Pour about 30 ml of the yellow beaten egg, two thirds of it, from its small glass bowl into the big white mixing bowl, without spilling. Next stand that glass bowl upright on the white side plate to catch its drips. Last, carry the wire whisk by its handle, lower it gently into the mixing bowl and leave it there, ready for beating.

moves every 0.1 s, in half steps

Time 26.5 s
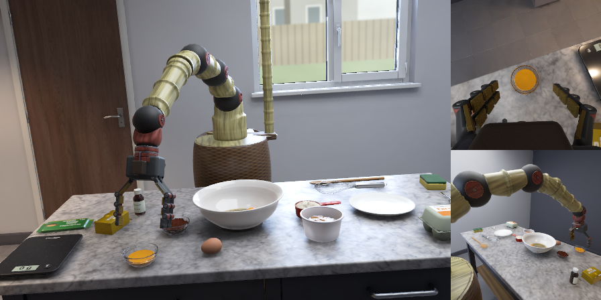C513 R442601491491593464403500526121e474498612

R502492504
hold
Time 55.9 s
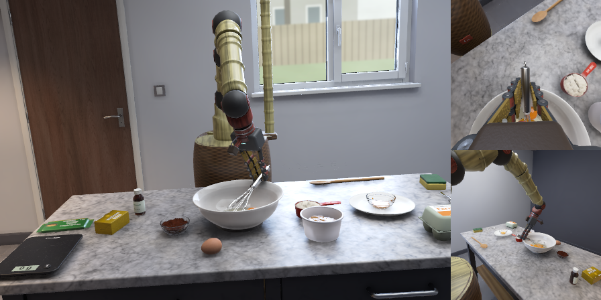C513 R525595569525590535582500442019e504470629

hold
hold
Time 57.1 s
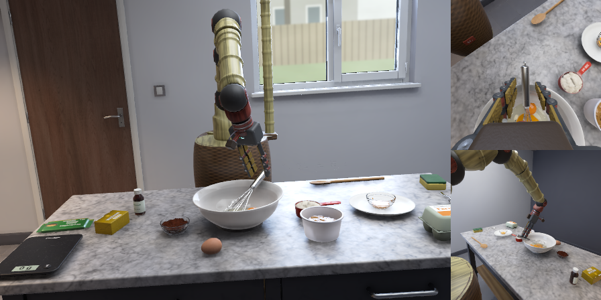C513 R523588566525590536581500442047e503469630

R484410485
R491404493500500500517
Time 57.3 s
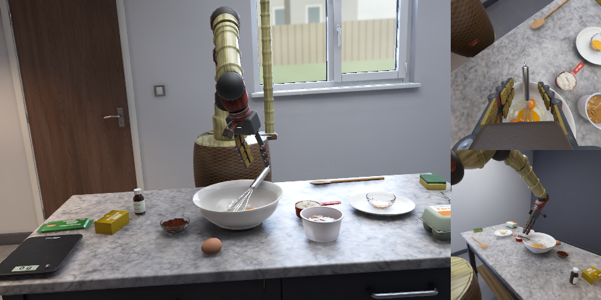C513 R522579564525590536581500442062e502466632

R496404498
R498410500500500500504
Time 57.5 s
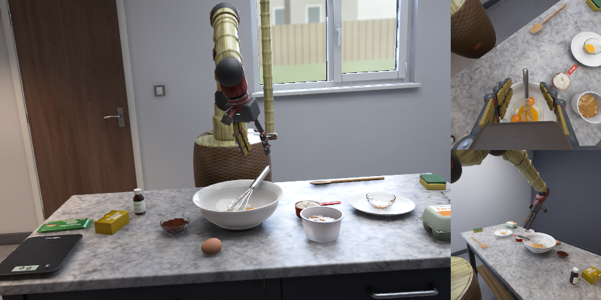C513 R522569564525590535581500442068e502462635

R498432502
R498454502
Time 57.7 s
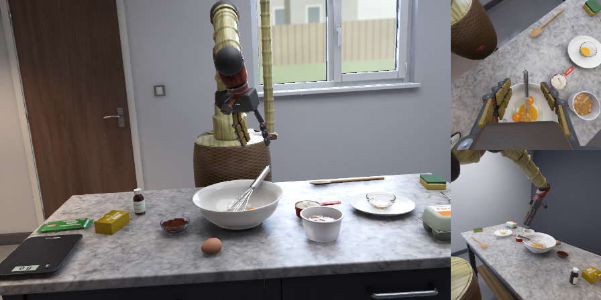C513 R522563564525590535581500442070e502460637

R498478502
hold
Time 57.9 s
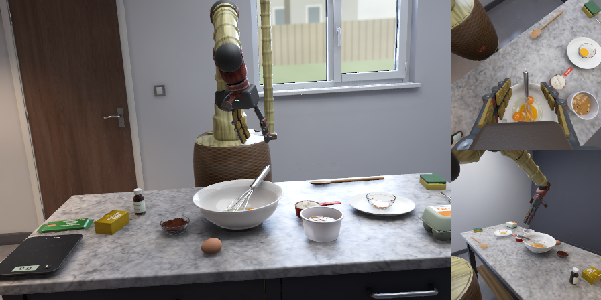C513 R522561564525590535581500442070e502460638

hold
hold
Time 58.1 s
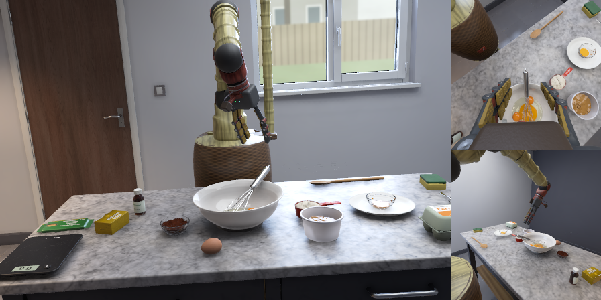C513 R522561564525590536581501442070e502460638

hold
hold
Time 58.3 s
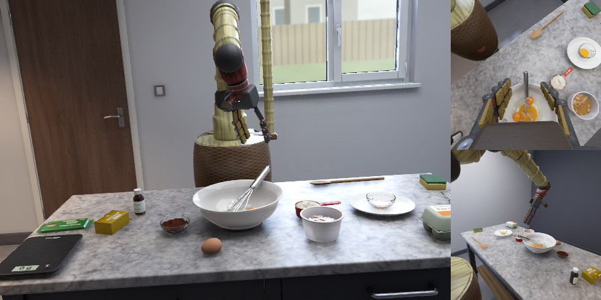C513 R522561564525590536581501442070e502460638

R496496504
R497494506
